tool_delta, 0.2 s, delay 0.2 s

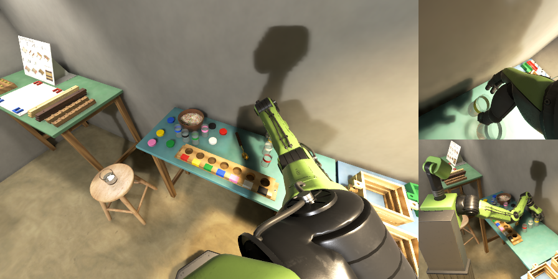R 336 619 563, 0 100 -1, 100 0 4, 57, tips 15 11 124, 24 83 126, 6 82 125, -10 40 66. Base. Head -30 49. Camera 702, 0 75 66, 100 0 0

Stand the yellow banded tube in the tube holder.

R501499532500500487486t500507500i500492500m500492500r500500500 B500500500 E500500
